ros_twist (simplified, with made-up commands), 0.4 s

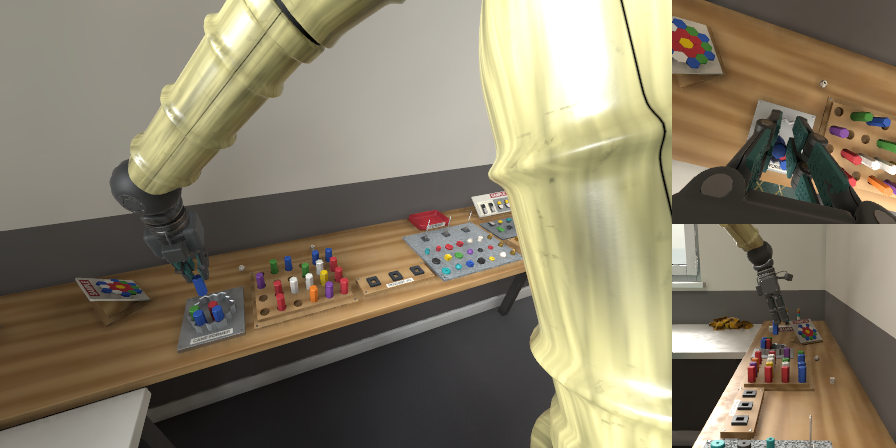R 605 204 136, 29 4 -96, 14 -99 0, 17. Camera 138 -17 511, 83 -16 -53, -19 -98 0

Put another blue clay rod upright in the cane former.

twist: {linear: {x: -0.028, y: 0.065, z: -0.003}, angular: {x: 0.01, y: -0.01, z: 0.02}}
gripper: {position: 0.013}
